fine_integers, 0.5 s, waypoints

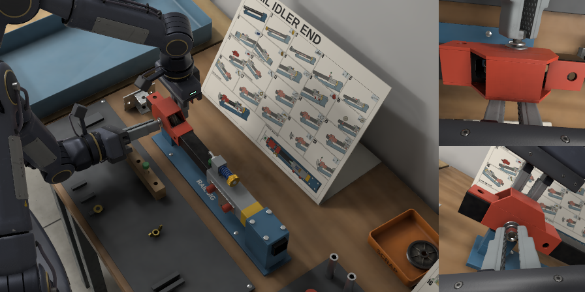R 482 86 75, 99 -6 -9, 0 -81 58, 13. L 556 85 78, 0 0 -100, 0 100 0, 13. Base. Camera 54 -800 1206, 36 52 -78, 82 -57 0
48156,8600,7465,19518,5647,17552,1346,55551,8510,7772,-54,31368,-14,1315,0,0,0

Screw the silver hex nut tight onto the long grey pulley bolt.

48074,8475,7511,23338,66,20995,0,55454,8485,7774,-52,31400,-16,0,1,-6,-5
